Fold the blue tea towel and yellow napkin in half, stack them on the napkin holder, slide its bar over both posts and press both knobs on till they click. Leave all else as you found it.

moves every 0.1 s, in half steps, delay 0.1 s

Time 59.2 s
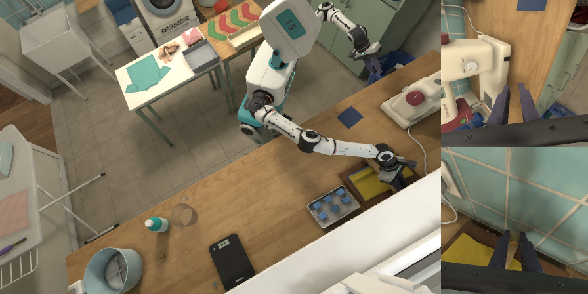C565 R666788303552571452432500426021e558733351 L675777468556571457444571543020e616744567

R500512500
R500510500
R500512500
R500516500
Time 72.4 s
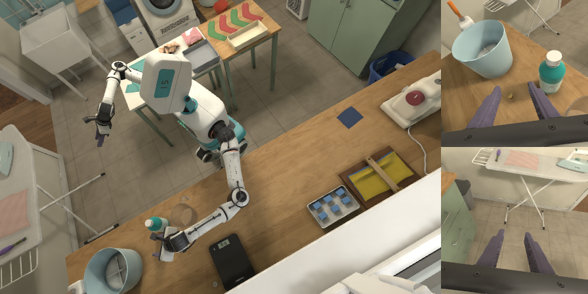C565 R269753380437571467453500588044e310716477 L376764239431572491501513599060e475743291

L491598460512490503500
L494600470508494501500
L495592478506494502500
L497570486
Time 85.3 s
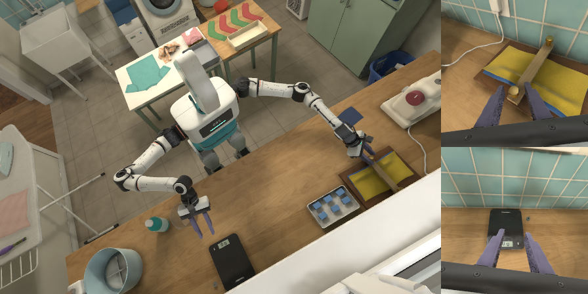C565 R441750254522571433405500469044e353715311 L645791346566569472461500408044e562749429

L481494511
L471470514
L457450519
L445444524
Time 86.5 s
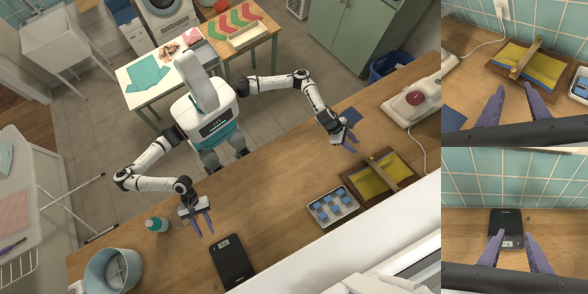C565 R441750254522571433405500469044e353715311 L622773356565571472461500408044e564744446

hold
hold
hold
hold
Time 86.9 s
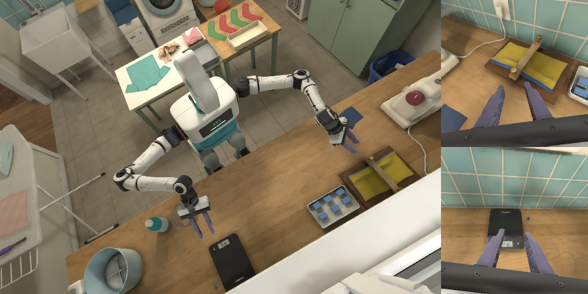C565 R441750254522571433405500469044e353715311 L621773356565571472461500408044e564744446

hold
hold
hold
hold
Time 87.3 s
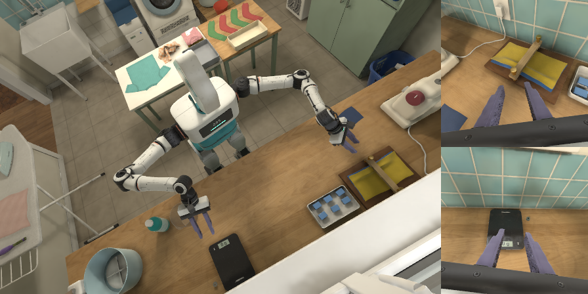C565 R441750254522571433405500469044e353715311 L621773356565571472461500408044e564744446

done
